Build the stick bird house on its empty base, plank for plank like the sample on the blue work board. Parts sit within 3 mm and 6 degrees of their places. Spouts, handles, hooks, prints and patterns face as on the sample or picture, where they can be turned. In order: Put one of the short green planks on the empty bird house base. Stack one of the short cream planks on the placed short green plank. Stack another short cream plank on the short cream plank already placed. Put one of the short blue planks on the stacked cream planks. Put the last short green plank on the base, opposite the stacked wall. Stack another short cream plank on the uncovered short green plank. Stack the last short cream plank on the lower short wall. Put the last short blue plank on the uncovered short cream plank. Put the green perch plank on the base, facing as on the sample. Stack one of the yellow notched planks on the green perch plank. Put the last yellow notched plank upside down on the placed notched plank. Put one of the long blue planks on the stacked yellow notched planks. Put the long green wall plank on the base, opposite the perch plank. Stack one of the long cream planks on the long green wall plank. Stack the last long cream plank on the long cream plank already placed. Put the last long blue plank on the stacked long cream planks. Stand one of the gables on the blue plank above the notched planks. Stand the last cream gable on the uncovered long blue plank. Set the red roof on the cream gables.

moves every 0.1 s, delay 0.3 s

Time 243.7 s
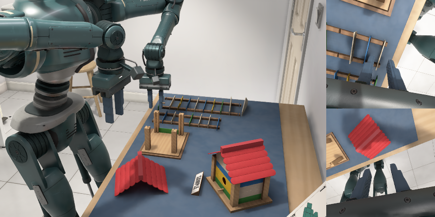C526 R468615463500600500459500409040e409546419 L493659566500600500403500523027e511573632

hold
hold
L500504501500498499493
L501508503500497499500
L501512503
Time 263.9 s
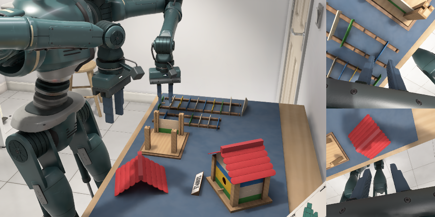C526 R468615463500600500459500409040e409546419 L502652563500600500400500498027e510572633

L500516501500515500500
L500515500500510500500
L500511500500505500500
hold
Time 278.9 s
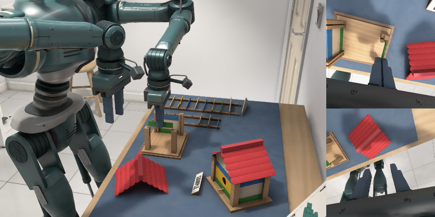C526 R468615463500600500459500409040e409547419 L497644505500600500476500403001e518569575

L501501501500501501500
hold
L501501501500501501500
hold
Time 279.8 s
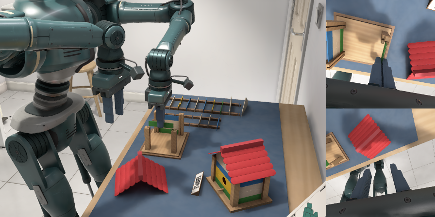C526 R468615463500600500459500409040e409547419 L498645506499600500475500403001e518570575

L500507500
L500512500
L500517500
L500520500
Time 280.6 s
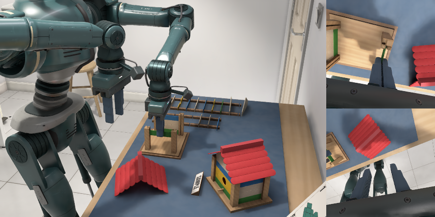C526 R468615463500600500459500409040e409547419 L497655506499600501476501403001e517576573

L500519500
L500515501
L500510500
hold
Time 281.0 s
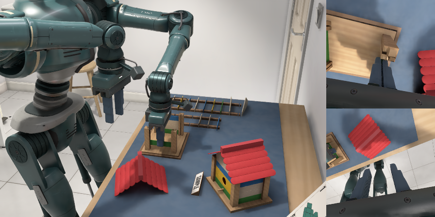C526 R468615463500600500459500409040e409547419 L497664506499600501476501403001e517581572

hold
hold
L500501500500500500515
hold
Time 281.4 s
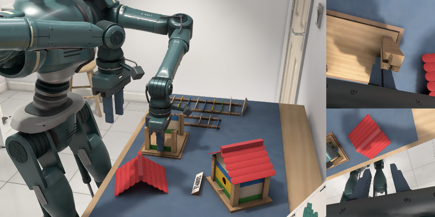C526 R468615463500600500459500409040e409547419 L497667506499600501475501403001e516583572

hold
hold
L500495500
L500488500
L501477500
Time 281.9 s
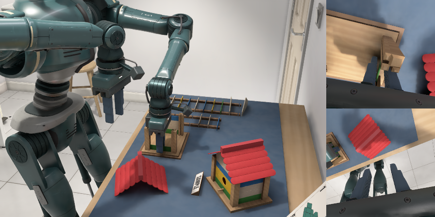C526 R468615463500600500459500409040e409547419 L497667506499600501475501403016e516583572

L500465500
L500457501e503473505
L501456502
L504463506500504500511
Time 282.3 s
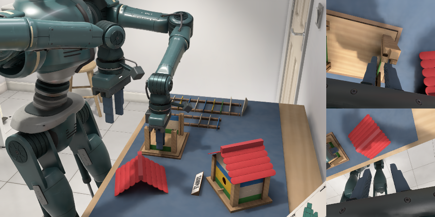C526 R468615463500600500459500409040e409547419 L498660506499600501476501403016e517577573

L508477512500509500500
L513488518500514500500
L517497523500517500500
L519502525500519500500
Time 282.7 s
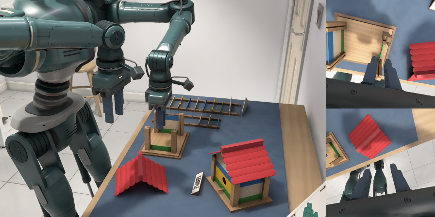C526 R468615463500600500459500409040e409546419 L499643508499600501472500404021e519568578

L519504525500519500500
L519504526501519500500
L519503526501519500500
L520503526500519500500
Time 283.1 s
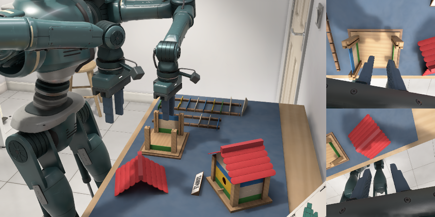C526 R468615463500600500459500409040e409546419 L506642517499600500448500414027e520568590

L520503526500519500500
L519503526500519500500
L519503525500519499500
L519503525500519499500
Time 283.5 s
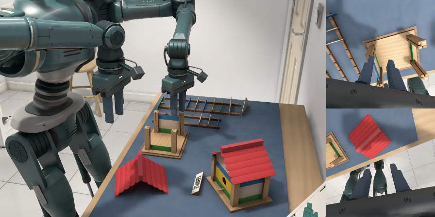C526 R468615463500600500459500409040e409546419 L515643528499600500427500432027e520569602

L519503526501520500500
L519503526501520500500e495498520
L519503525500519500500
L519504524500519500500
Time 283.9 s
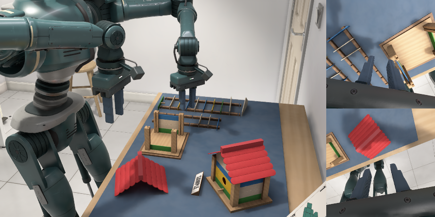C526 R468615463500600500459500409040e409546419 L523644539500600500410500456027e518569612

L516508522500519500500
L513511518500519500500
L511516515500519500500
L508521510500519500500
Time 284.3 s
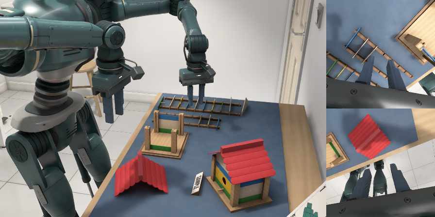C526 R468615463500600500459500409040e409546419 L531646550500600500402500483027e516570620

L504526506500519500500
L502526502500516500500
L501522500500510500500
L500513500500505500500
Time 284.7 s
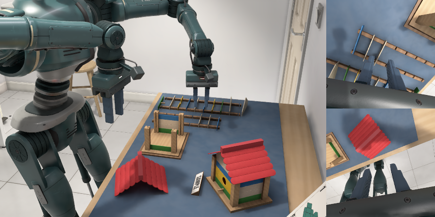C526 R468615463500600500459500409040e409546419 L535654555500600500401500511027e515574623

L499506500
hold
hold
hold
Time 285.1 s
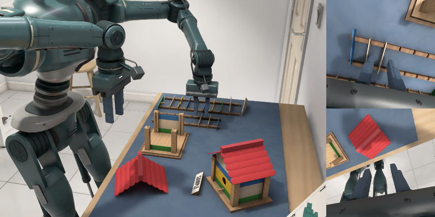C526 R468615463500600500459500409040e409546419 L535662556500600500403500524027e516577621

L500504502500500499493
L499509503
L498512503
L499513501
L500511500
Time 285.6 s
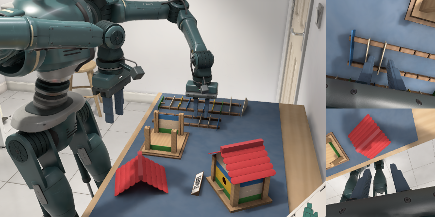C526 R468615463500600500459500409040e409546419 L535663556500600500403500524020e516577622

L501508500
hold
hold
hold
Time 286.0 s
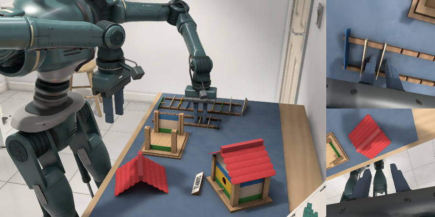C526 R468615463500600500459500409040e409546419 L535668557500600500403500524020e516580621

L500500500500500500480
hold
hold
hold
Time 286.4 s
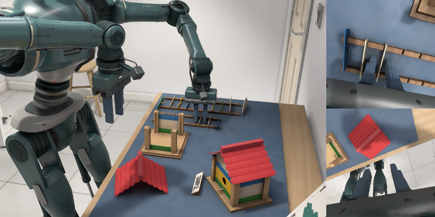C526 R468615463500600500459500409040e409546419 L535668557500600500403500524017e516580621

hold
hold
L500497500
L500491500
L500483500500498500500e500489503
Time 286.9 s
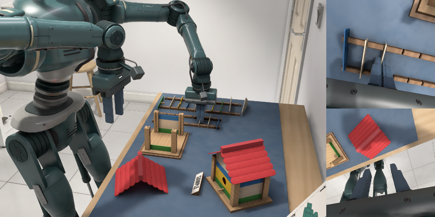C526 R468615463500600500459500409040e409546419 L535668557500600500403500524001e516580621

L500476500500496500500
L499471500500492500500
L500467500500487500500
L498467499500483500500
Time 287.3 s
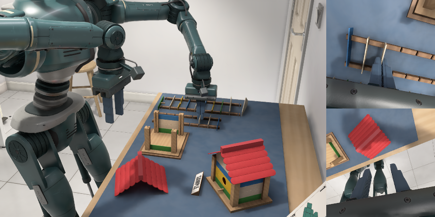C526 R468615463500600500459500409040e409547419 L535662557500600500402500521001e516576622

L497470496500481500500
L494475492500481500500
L492479488500482500500
L488485484500482501500
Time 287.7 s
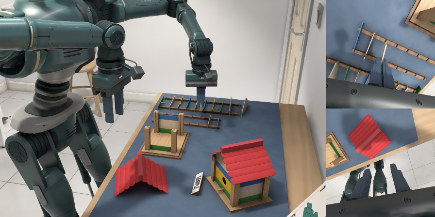C526 R468615463500600500459500409040e409547419 L534648556501600500400501498001e515571625

L485490479500482500500
L482495475500482500500e507494479
L481498473500482500500e507493476
L480500471500481501500
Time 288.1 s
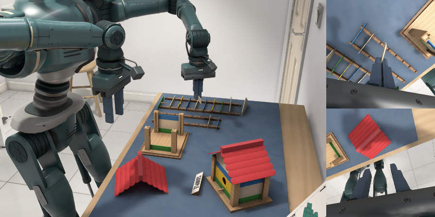C526 R468615463500600500459500409040e409547419 L529641549501600500404501471001e516568620

L479500471500481501500
L479500471500481500500
L479501471499482500500
L480501471499482500500
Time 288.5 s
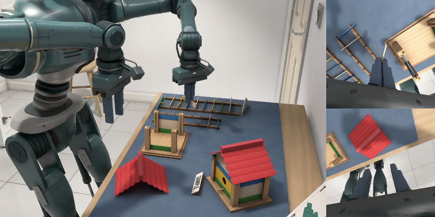C526 R468615463500600500459500409040e409547419 L521641537500600501416500446001e519566609

L480500471500481500500
L479500471500481500500
L479500471499481500500
L480500471499482501500
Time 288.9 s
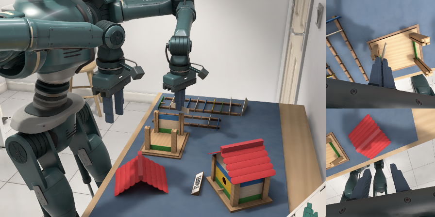C526 R468615463500600500459500409040e409547419 L512641525500600501433501426001e520567596

L479500471500482501500
L481502473500482500500
L484505477499483500500
L489508485499486500500
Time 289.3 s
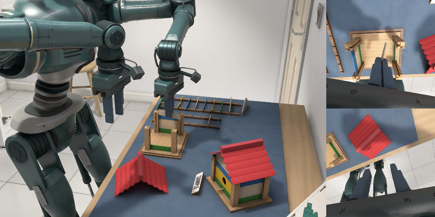C526 R468615463500600500459500409040e409547419 L503641513499600501456500410001e519568583

L495510493500492500500
L499508498500497500500
L500504500500499500500
hold
